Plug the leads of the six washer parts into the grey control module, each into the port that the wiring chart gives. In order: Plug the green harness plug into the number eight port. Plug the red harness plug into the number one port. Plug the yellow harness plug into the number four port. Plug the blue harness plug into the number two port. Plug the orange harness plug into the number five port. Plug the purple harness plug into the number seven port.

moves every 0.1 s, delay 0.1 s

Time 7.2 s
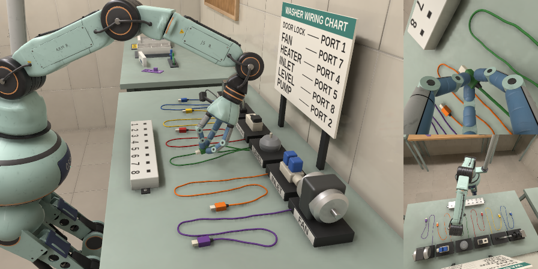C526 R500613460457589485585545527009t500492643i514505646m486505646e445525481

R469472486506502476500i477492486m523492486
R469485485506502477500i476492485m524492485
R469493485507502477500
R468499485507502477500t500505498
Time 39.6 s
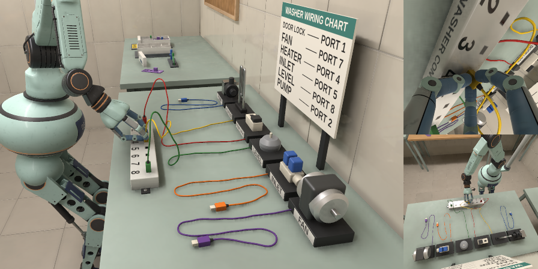C526 R451621489567574511573433513009t500493643i514508645m486508645e394497522

hold
R502502500t500507495
Ri477490486m522491487
hold
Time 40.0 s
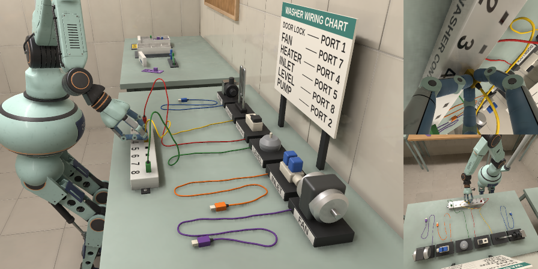C526 R451620489566574511573433513007t500495641i514505645m486505645e394497522

Ri476491487
R501502500t500506497
R501500500
R501499500i476491486m523492487
R501499500i476492486
Rt500507496
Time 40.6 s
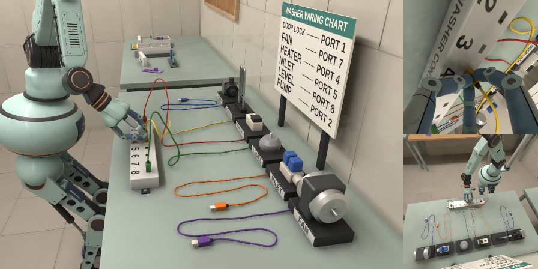C526 R451620489566575511573433513007t500494642i514505646m486505645e394497522

hold
hold
R501499500500500502500t500505497i483494491m516494491
R501499500500500503500t500501499i495498498m505498498
R500497500499501503500t500499500i501501500m499501500
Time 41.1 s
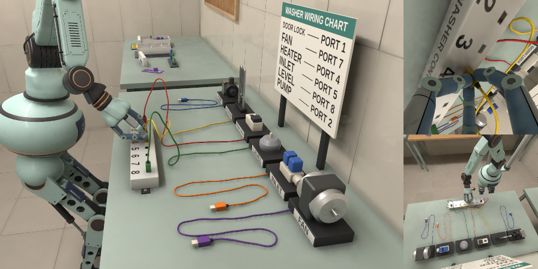C526 R451620489564576511575435513008t500494642i514504646m486504646e394496523

R498494499499500503500t500497500i503502500m497502500
R496489499500500503500t500493501i504504500m496504500
R493483500500500503500t500487503i506507500m493507500
R490466509499500506500t500487504i504506501m496506501
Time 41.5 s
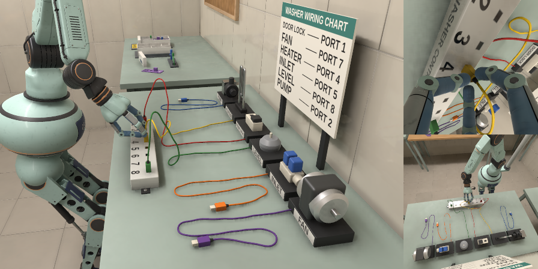C526 R450616488561579511577438513016t500489643i518507646m483507646e392494526

R490449518498500509500
R492443526498500512500t500495502
R494445531498499513500
R498449537497499515500t500498500
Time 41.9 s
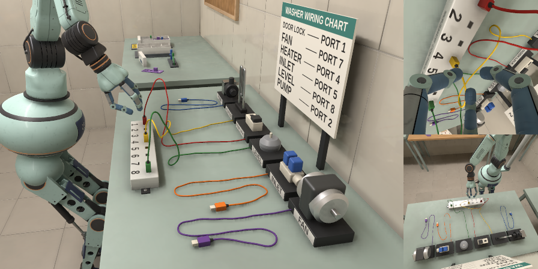C526 R446595497550586508585450515030t500478646i521512647m479512647e382483544

R502454544497500516500
R508460549497500517500
R511467554498499518500
R516475557498499518500
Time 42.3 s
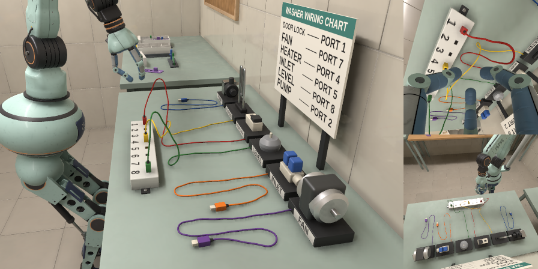C526 R447576516528596504594472518032t500476646i521512647m479512647e370477564

R519483558497500517500
R521491559497500517500
R523496561498499517500
R526502561498499517500
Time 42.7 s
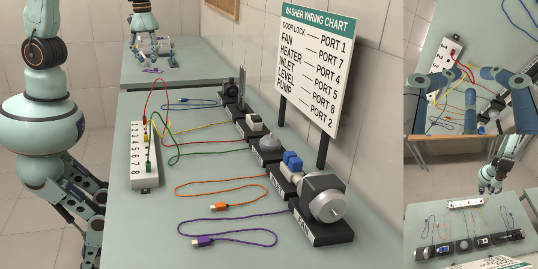C526 R455570541503600498598498519032t500476646i521512647m479512647e371477566

R526508560498500516500
R526515558498500516500
R526521557498499517500
R527528555499499517500
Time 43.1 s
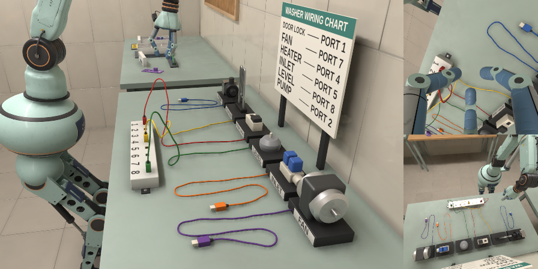C526 R465574567478597494596522519032t500476646i521512647m479512647e391484567

R526534551499500516500
R524541545498500515500
R522547540498499514500
R522553536498499513500
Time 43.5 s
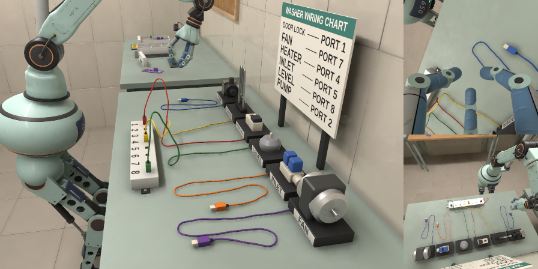C526 R475589587456589490587545518032t500476646i521512647m479512647e417502576

R520555530499500512500
R516552522499500510500
R513546516499500508500
R509535511500500505500
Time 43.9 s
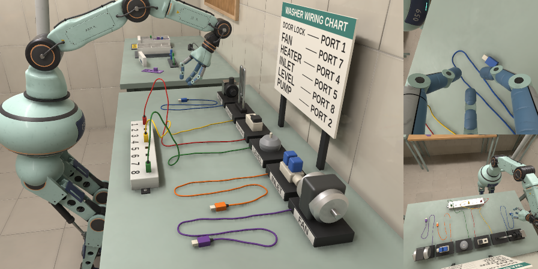C526 R483611599442580487578560517032t500476646i521512647m479512647e436532585

R505525507500500503500
R502513503
hold
hold
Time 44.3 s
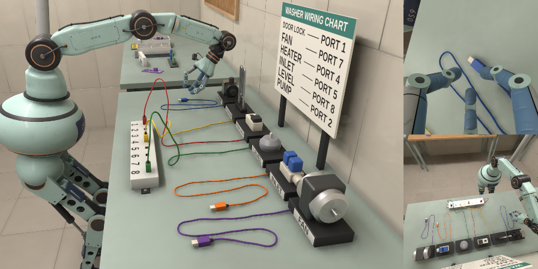C526 R484620601439578486576563517032t500476646i521512647m479512647e441549588

hold
R497506501500500503500
R493512501499499505500
R491515502499499505500
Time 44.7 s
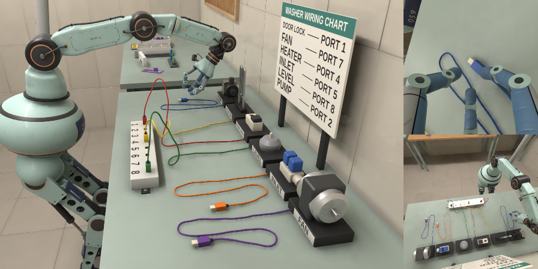C526 R483621601436576486574565517032t500476646i521512647m479512647e441550588

R491514502499500503500
R493513501499500502500
R496513500
R498512499
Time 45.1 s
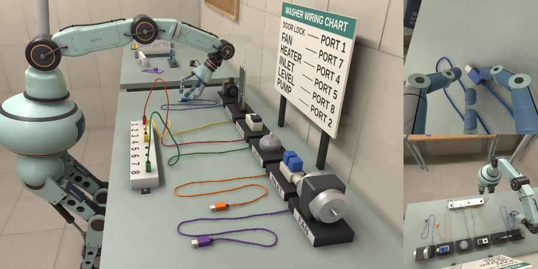C526 R480627602433573485571568516032t500476646i521512647m479512647e442553589

R499508499
R500504500
Ri500501500
hold
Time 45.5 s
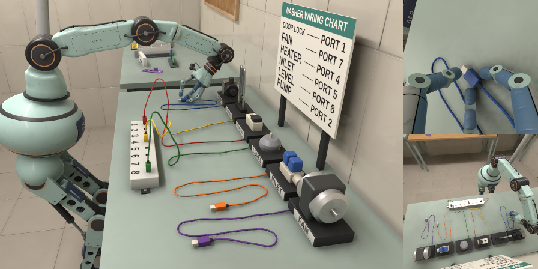C526 R479630602433573485571568516031t500476646i521510646m479511646e442555589

Rm500502500
Rt500504500i496500500m504499500
R500504500i496499500
R500506500t500504500
R500506500t500504500i496500501m504500501
Rt500504500i497501501m504501501
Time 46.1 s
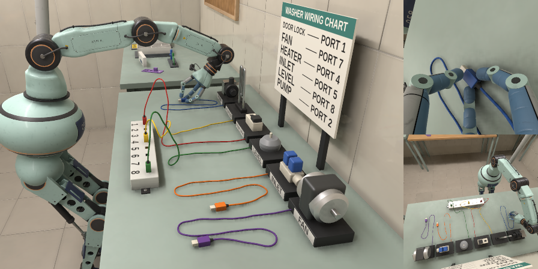C526 R479631602433573485571568516022t500480646i517507645m483507646e442555589

Rt500504500i497502501m504502501
Rt500504500i501505501m499504501
Rt500504500i501505501m499505501
Rt500504500
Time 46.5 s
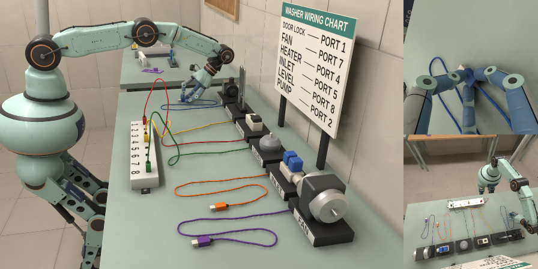C526 R480631602433573485571568516016t500484646i516505646m485505646e442556589

Rt500501500i499503501m502503501
Rt500502498i496502499m505501499
R500500500
R499494500
R499482500t500501500m504501499
R500474500i496500499
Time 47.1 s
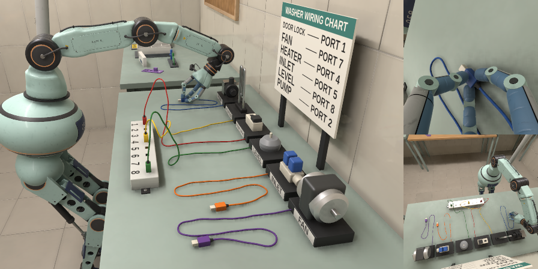C526 R479630602433573485571569516014t500488645i516507645m485506646e442555589

R500482500
R500493500
hold
hold
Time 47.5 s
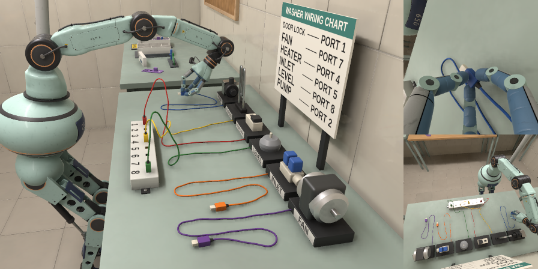C526 R479623602433573485571568516014t500488646i516507646m485506646e441550589

R498488491501500497500t500502499i494498498m506499498
R497475482501500494500t500507496i487494494m513495494
R495461470502500490500t500513492i480490488m520490488
R493453462503500487500t500513493i478490487m522490487
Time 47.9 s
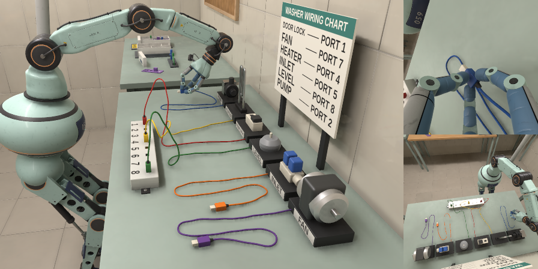C526 R479618598437576485574565517012t500490645i515506646m486506646e439540586

R490448457503501485500t500509495i478492487m522491486
R488449455503501484500t500507497i478492487
R486452453503500483500t500506497i477492487
R484457452503500483500m522492486
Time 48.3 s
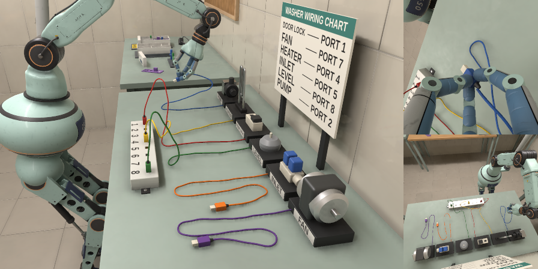C526 R476597580455589490587546519007t500494642i515505645m486505645e423508575

R480461449503500482500m523492486
R477466447503500482500
R473472445504500481500
R470480445504500481500i477493486
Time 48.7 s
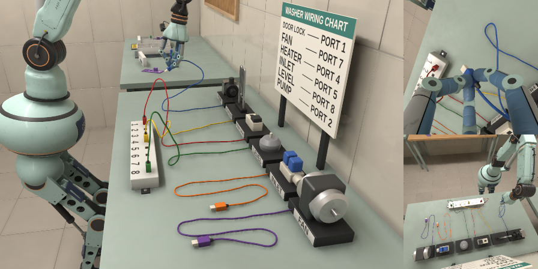C526 R468580558481598495596520520007t500494642i515505645m486505645e398487566

R467488444503501480500
R465496443503501480500
R464503444504500479500t500505497i476493486m524493485
R466510446504500478500i476494486
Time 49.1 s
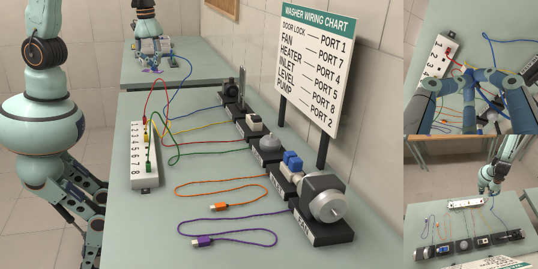C526 R455574533511599502597489519007t500494642i514505645m486505645e373478565

R470522452504500477500
R477535461504500477500
R489549475504501479500t500505498m524494485
R500559489503501482500i475494485m525494485
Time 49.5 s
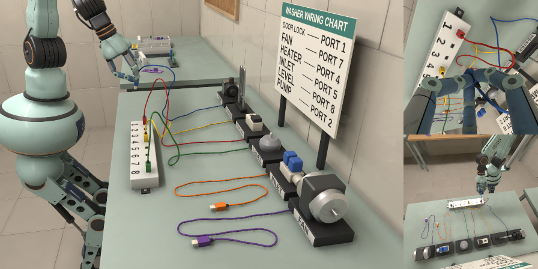C526 R443583512545589509587454517007t500494642i514505645m486505645e370477564

R506559498501501487500t500504498
R510551501501500491500
R512538502
R511526503500500498500
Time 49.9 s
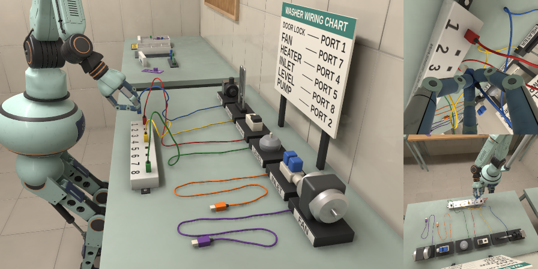C526 R444606510562578511577437514007t500495642i514505645m487505645e383483545

R507513503t500503498
hold
Rt500503499i475495485
Rm525494484
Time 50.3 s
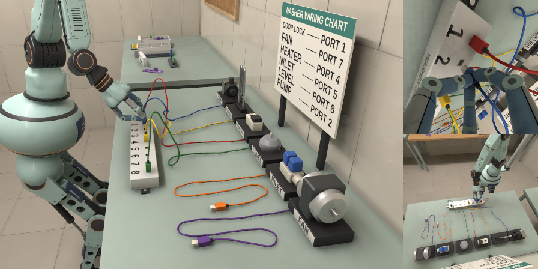C526 R446614510563577511576436513007t500494642i514505645m487505645e389487539

hold
R501500500t500502499
R501500500
R501500500m525495485
R501500500
